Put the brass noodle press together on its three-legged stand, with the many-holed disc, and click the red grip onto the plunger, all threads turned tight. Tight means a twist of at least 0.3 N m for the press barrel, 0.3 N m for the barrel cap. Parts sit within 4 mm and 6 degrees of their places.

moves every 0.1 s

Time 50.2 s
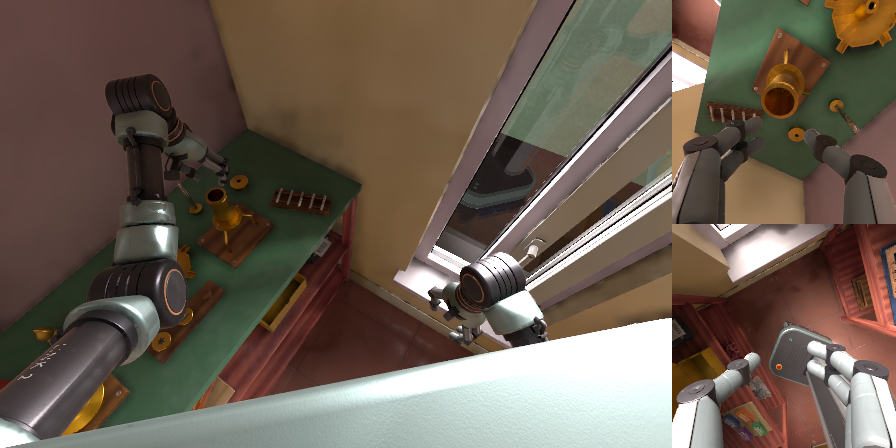C557 R560671295500600501555500417052t500465646i512533646m488534647e588619220 L425636370512597519401511505044t500531645i512469647m488471646e430604284

L495508517512462479500
L495507515510464476500
L494506513509466475500
L493505512508467474500
L492503510507470474500
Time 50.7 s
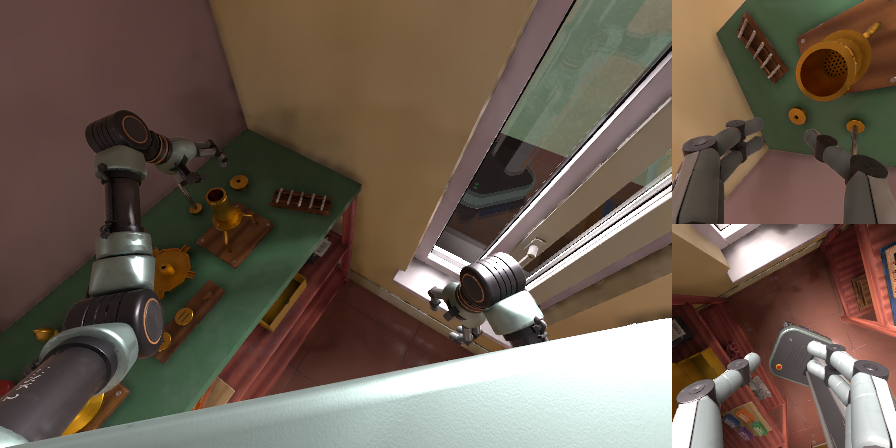C557 R560671295500600501555500417052t500465646i512533646m488534647e588619220 L422640379529582549431553451044t500531645i512470646m488470646e421611275

L491502508506472473500
L490501506505473472500
L488500505503474472500
L487499503503476473500
L486500502502478472500
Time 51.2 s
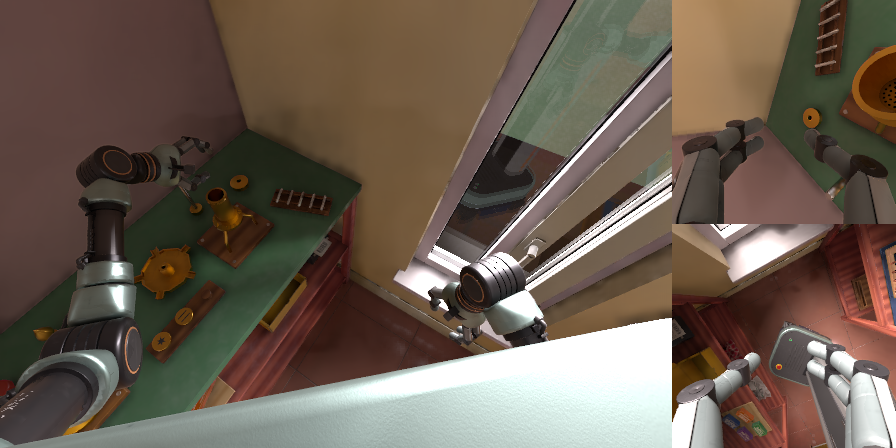C557 R560671295500600501555500417052t500465646i512533646m488534647e588619220 L417640384536561571494577436044t500531645i512470646m488470646e414615266

L484500501502479472500
L482500500501479473500
L482501498501480474500
L481502498500481474500
L482503497500483474500
